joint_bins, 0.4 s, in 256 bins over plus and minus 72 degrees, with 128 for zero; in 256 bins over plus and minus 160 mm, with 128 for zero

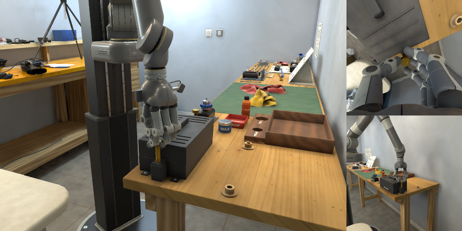R joints 32 43 8 113 -19 29 -17, 504 -208 132, 0 0 -100, 99 -12 0, 20, tips 0 -19 175, 30 7 174, 0 24 179, -30 9 175. Torso joints 984. Base. Camera 1079 -690 440, -69 66 -30, 69 72 0

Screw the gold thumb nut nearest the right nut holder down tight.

112 128 109 128 158 129 187 8 128 125 130 128 130 129 128 129 128 128 130 129 128 128 128 128
